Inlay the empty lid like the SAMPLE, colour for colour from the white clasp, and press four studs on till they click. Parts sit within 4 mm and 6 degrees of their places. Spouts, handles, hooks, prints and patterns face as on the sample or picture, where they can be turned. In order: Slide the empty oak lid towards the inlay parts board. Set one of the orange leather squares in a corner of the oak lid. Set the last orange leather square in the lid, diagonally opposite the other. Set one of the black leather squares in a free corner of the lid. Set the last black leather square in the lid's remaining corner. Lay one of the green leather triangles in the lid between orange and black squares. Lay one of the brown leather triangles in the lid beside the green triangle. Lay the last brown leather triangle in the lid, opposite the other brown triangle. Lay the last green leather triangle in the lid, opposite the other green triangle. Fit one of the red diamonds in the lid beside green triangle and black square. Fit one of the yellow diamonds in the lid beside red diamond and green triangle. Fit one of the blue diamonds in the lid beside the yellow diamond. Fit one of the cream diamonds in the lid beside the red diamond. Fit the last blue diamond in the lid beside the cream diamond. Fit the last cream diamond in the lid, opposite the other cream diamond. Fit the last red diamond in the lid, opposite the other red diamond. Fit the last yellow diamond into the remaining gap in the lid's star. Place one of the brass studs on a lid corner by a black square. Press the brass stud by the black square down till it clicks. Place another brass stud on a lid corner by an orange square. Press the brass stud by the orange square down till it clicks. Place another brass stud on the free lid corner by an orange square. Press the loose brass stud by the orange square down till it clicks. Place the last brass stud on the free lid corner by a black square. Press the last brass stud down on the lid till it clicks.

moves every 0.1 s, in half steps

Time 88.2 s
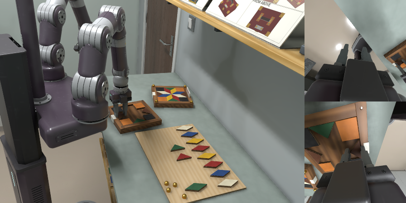C529 R474687537501600501411501455034e468565510 L421658609501600500582499443042e410544570

hold
R499498498
hold
hold
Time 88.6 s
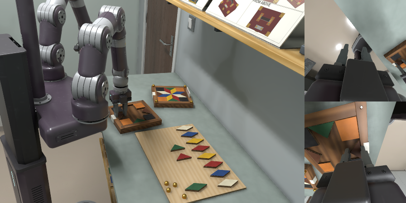C529 R474687538501600501411501455034e468565510 L421658609501600500582499443042e410544570

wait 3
R501494496
R501490496
hold
hold
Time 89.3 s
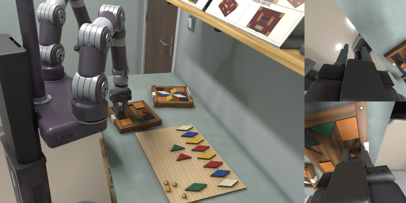C529 R474686537501600501411501455034e468564510 L421658608501600500582499443042e410544570

R499498498
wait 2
R499500496
R501504496
R501504496
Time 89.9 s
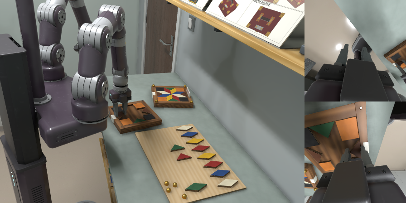C529 R474686537501600501411501455034e468564510 L421658608501600500582499443042e410544570

R499504496
hold
hold
R499498496
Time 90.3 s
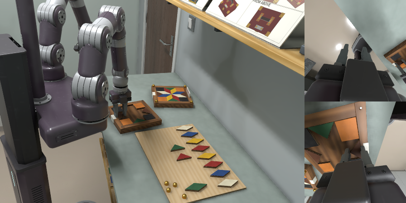C529 R474687537501600501411501455034e468565510 L421658609501600500582499443042e410544570

R499498496500500500510
R499498496500500500503
hold
hold
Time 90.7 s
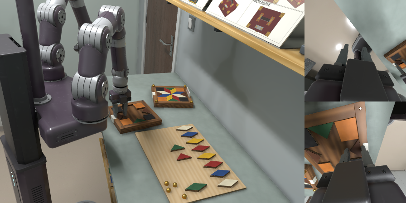C529 R474687537501600501411501455037e468565510 L421658609501600500582499443042e410544570

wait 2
R499490498
R501478497500498500500
R509466490500490500500
R521462482500478500506
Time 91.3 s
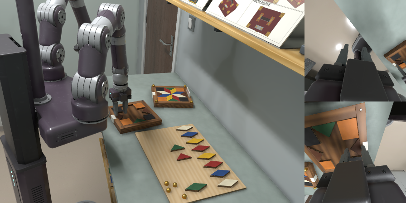C529 R475683537501600501412501452037e468562508 L421658609501600500582499443042e410544570

R537472471500470500500
R552486461500464500500
R564496453500462500500
R571498448500460500500
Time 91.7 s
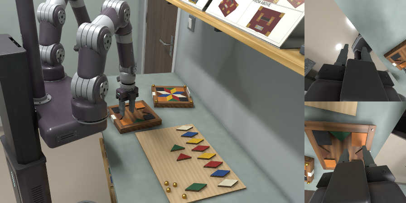C529 R485679529500600501427501432043e474558502 L421658608501600500582499443042e410544570

R574498445500460500500
R576500445499462498500
R576500443499462498500
R575500441499462498500
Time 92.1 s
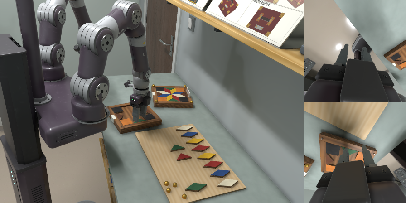C529 R500679518500600501448501414043e484558495 L421658608501600500582499443042e410544570

R572500440499462498500
R572500440499460498500
R573498441499460498500
R572500440499460498500
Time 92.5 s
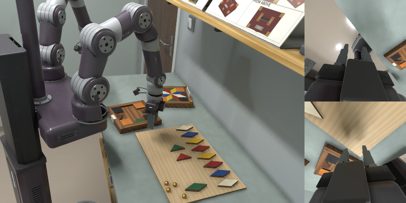C529 R515679506500600501474501403043e493558487 L421658608501600500582499443042e410544570

R572504440499462498500
R573508441497462499500
R571514442497462499500
R568518445499460498500
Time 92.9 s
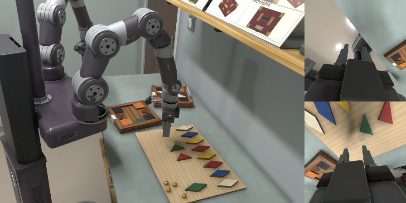C529 R530681494500600501502501400043e502561480 L421658608501600500582499443042e410544570

R556520454499460498500
R545520464499462496500
R528520476499468496500
R516520486499476498500
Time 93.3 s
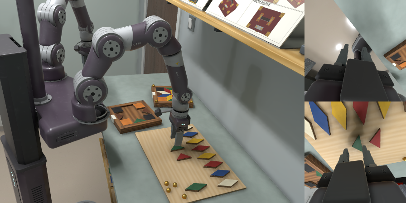C529 R540685487500600501528501404043e509566476 L421658608501600500582500443042e410544570

R508516493499486498500
R501510497
R497504499
hold
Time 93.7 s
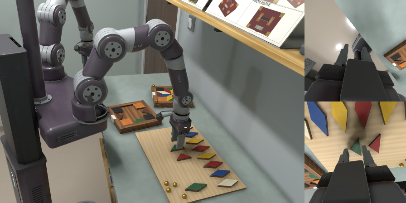C529 R541688486501600500534500406043e510568476 L421658608500600500582500443042e410544570

hold
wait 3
R498500501
hold
hold
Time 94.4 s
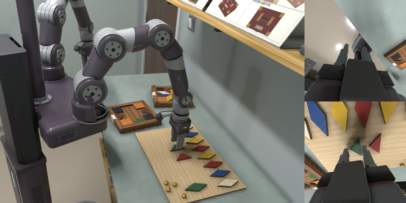C529 R541688486501600500534500406043e511568476 L421658608500600500582500443042e410544570

hold
R499500498
R499504498
R499508498500498500500
R497510499
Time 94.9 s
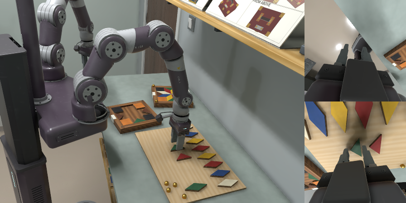C529 R541690486501600500535500406043e511569476 L421658608500600500582500443042e410544570

R497510499500500500500
R499510498
R499508498
R497506499
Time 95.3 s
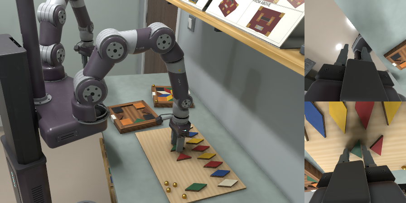C529 R541692486501600500535500406043e512571476 L421658608500600500582500443042e410544570

R497504499
hold
hold
R499498498500500500487
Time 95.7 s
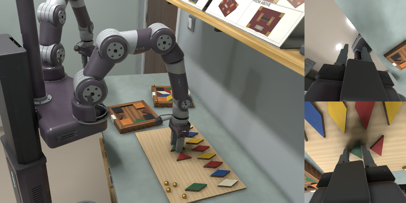C529 R540692486501600500535500406042e512571476 L421658608500600500582500443042e410544570

hold
hold
hold
R498498501500500500495
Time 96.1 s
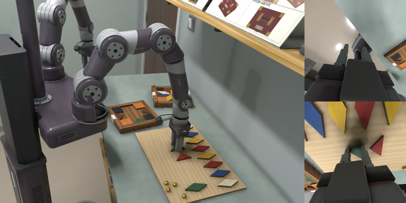C529 R540692486501600500535500406034e512571476 L421658608500600500582500443042e410544570

hold
hold
hold
R499488498
R499476498500498500500
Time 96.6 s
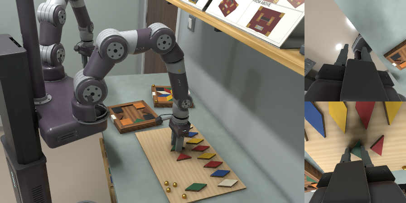C529 R541692486501600500535500406034e512571476 L421658608500600500582500443042e410544570

R494464502500488500500
R490458508500478500500
R484456516500468500500
R480458522500462500500
